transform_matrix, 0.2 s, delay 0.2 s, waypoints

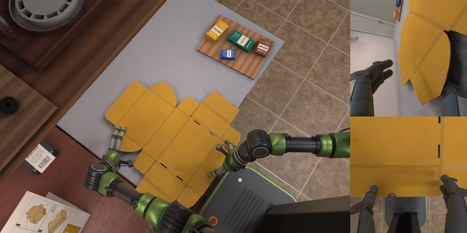R 313 -45 777, 35 -1 -94, 6 -100 3, 126, tips 0 -74 146, 12 74 147, -12 74 147. L 678 113 801, 32 -89 -33, -22 27 -94, 66, tips 0 42 146, 12 -41 147, -12 -41 147. Base. Camera 330 244 1994, 18 -26 -95, -81 -59 0
right matrix: 0.935 0.062 0.349 0.313 0.069 -0.998 -0.006 -0.045 0.348 0.030 -0.937 0.777; gripper: 0.126; thumb: 0.000 -0.074 0.146; index: 0.012 0.074 0.147; middle: -0.012 0.074 0.147
left matrix: -0.921 -0.216 0.324 0.678 -0.376 0.273 -0.886 0.113 0.102 -0.938 -0.333 0.801; gripper: 0.066; thumb: 0.000 0.042 0.146; index: 0.012 -0.041 0.147; middle: -0.012 -0.041 0.147
base: 0.000 0.000 0.000

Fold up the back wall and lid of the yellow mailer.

right matrix: 0.681 0.123 0.722 0.380 0.120 -0.991 0.056 -0.045 0.722 0.049 -0.690 0.797; thumb: 0.000 -0.075 0.146
left matrix: -0.923 -0.214 0.319 0.678 -0.371 0.279 -0.886 0.113 0.101 -0.936 -0.337 0.801; gripper: 0.065
